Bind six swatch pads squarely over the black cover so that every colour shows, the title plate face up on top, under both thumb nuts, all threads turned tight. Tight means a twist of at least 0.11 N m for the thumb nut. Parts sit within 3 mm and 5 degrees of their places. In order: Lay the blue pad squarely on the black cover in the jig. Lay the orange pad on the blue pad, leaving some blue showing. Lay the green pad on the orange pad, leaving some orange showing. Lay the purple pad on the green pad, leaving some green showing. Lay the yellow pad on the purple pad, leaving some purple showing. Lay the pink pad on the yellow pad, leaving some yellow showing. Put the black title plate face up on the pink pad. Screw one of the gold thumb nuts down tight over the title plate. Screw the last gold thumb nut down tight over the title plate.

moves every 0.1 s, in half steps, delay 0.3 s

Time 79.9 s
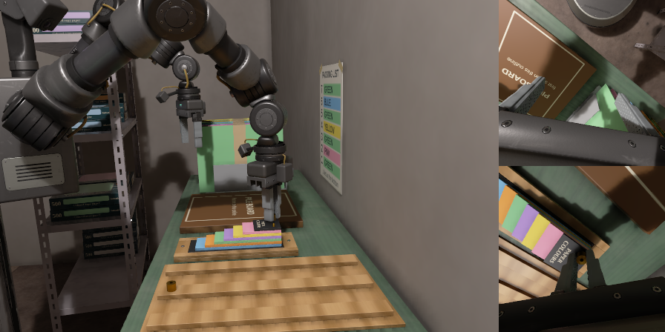C510 R508566458500600500562500579015e468459425 L456536544500600500457500591110e402438574

R500500500500538500500
R500500500500572500500e504516488
R500500500500600500500
R500500500500616500500
R500500500500620500500
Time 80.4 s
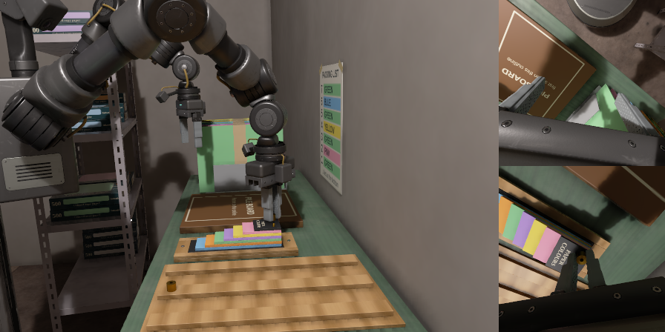C510 R508566458500600500575500567015e468459424 L456536544500600500457500591110e402438574

R498500501500620500500e503520484
R498500501500620500500
R498500501500620500500
R500500500500620500500
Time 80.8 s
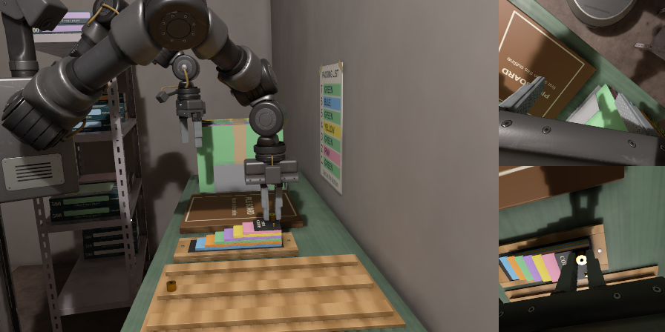C510 R508566458500600500600500493015e469463421 L456536544500600500457500591110e402438574

R500500500500620500500e504520488
R500500500500622500500
R499500503500622500500
R499500503500620500500
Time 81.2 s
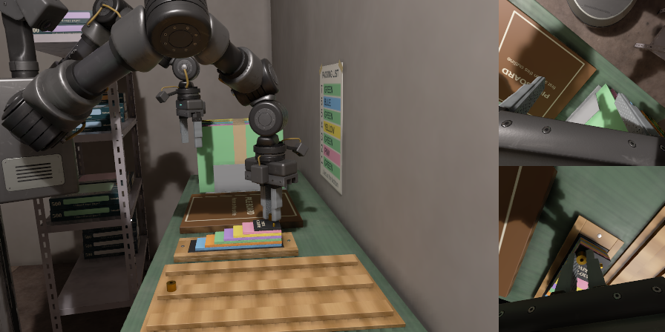C510 R507566458500600500562500422015e469466419 L456536544500600500457500591110e401438574

R499500503500618500500e505518490
R500500500499620498500
R500500500499622498500
R500500500500622500500
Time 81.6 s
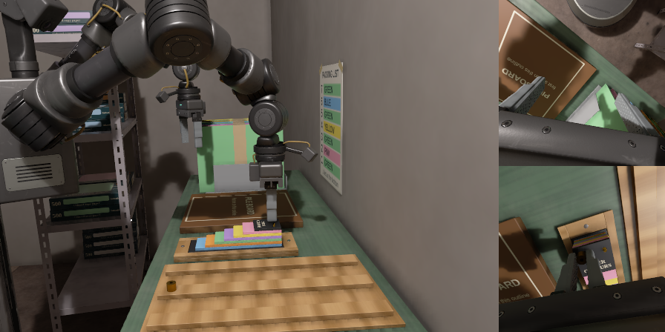C510 R507566458500600500484500401015e470469417 L456536544500600500457500591110e401438574

R499500503500620500500
R501500502500620500500e500502500
R501500502500620500500
R500500500500620500500e499494503
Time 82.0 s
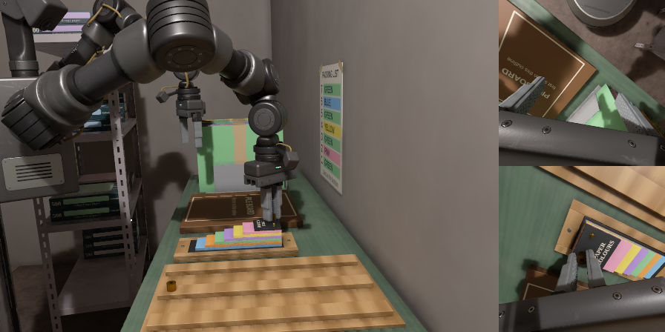C510 R508566458500600500415500447015e471472415 L456536544500600500457500591110e402438574

R500500500502620499500
R500500500500620500500
R500500500500620500500e500500500
R500500500500620500500
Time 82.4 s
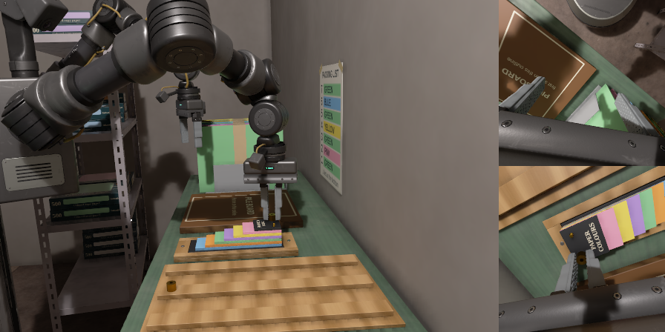C510 R508566459500600500404500527015e471473416 L456536544500600500457500591110e401438574

R500500500500612500500
R500500500500598500510
R500500500500560500507
R500500500500524500500
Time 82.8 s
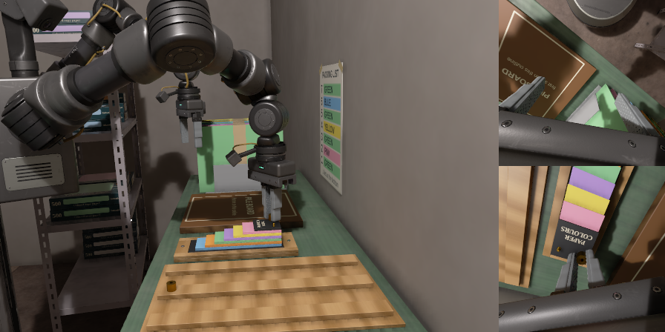C510 R508566458500600500454500589015e471472415 L456536544500600500457500591110e402438574

hold
R500500500500498500500
R500498500500482500500
R500498500500462500500
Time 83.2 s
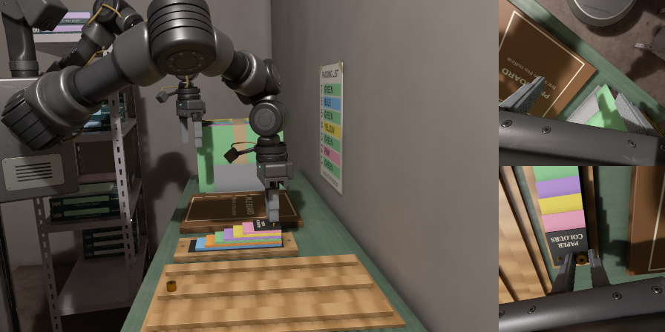C510 R508566458500600500489500599022e471474415 L456536544500600500457500591110e402438574

R500498500500428500500
R498500501500400500500
R499500503500384500500
R498500501500380500500
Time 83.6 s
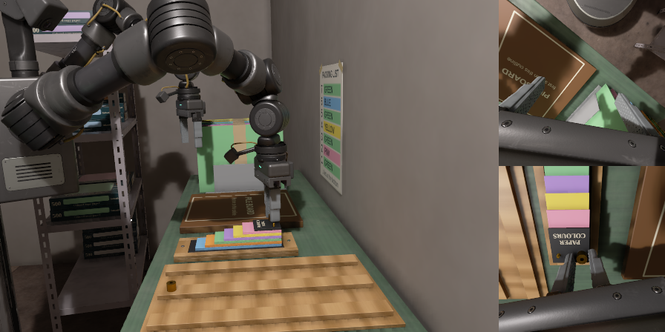C510 R508566458500600500472500596022e471473415 L456536544500600500457500591110e402438574

R500500500500380500500
R500498500500380500500
R498498501500380500500
R498500501500380500500e496488506
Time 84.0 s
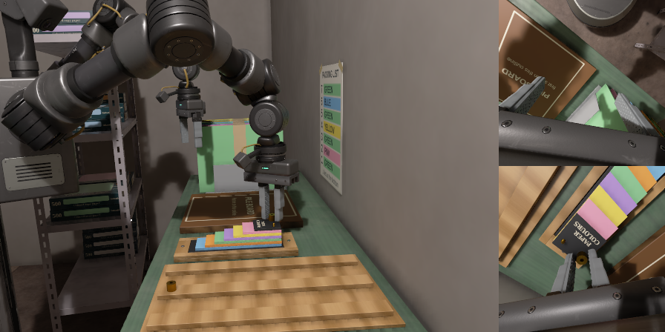C510 R508566458500600500412500547022e470470417 L456536544500600500457500591110e402438574

R498500501500380500500
R500500500500378500500
R500498500500378500500
R498498501500380500500
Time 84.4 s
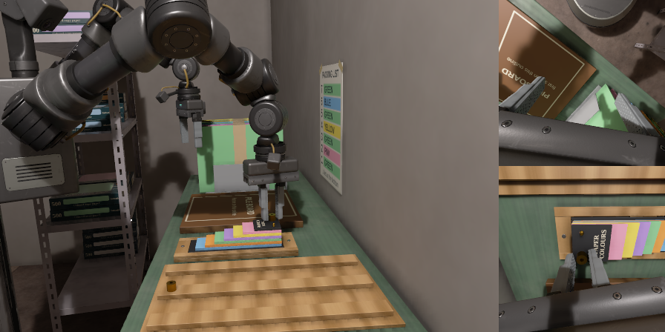C510 R507566458500600500406500466022e470466419 L456536544500600500457500591110e402438574

R497500499500380500500
R499500498500380500500
R501500497500380500500e498492505
R500500500500378500500e501502496
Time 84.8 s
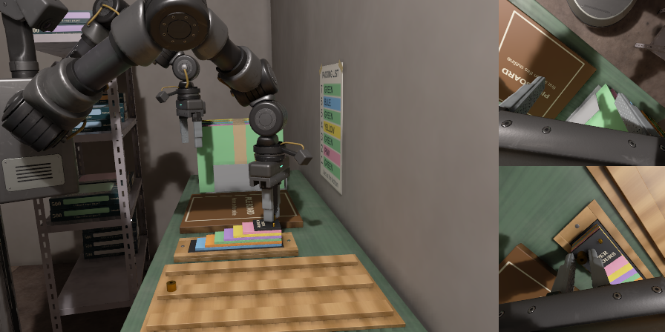C510 R507566458500600500462500407022e469463422 L456536544500600500457500591110e401438574

R500500500500380500500
R500500500500380500500e500500500
R500498500500380500500e499502498
R500500500500380500500e499502498
